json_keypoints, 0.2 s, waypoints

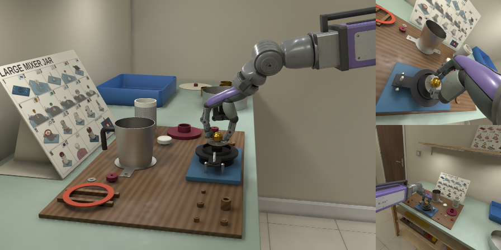R 657 6 98, -1 1 -100, 93 -38 -1, 34, tips 15 23 122, 24 72 123, 6 72 123, -9 30 75, -18 31 67. Base. Camera 600 928 406, 14 -94 -30, -99 -15 2
{"arm": {"points": [657.9, 4.2, 217.6, 631.9, 15.7, 98.0, 681.5, -4.5, 97.2], "thumb": [14.8, 23.1, 122.1], "index": [24.1, 71.8, 123.3], "middle": [6.2, 71.7, 123.0], "ring": [-8.6, 30.1, 74.7], "little": [-17.7, 31.4, 66.9]}, "base": [0.0, 0.0, 0.000]}

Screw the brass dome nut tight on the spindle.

{"arm": {"points": [657.6, 3.2, 217.9, 630.4, 4.0, 98.0, 684.0, 5.6, 97.9], "thumb": [14.8, 23.3, 122.1], "middle": [6.1, 71.6, 123.0], "ring": [-8.5, 30.7, 76.5], "little": [-17.3, 32.1, 68.6]}, "base": [-0.1, 0.2, 0.000]}
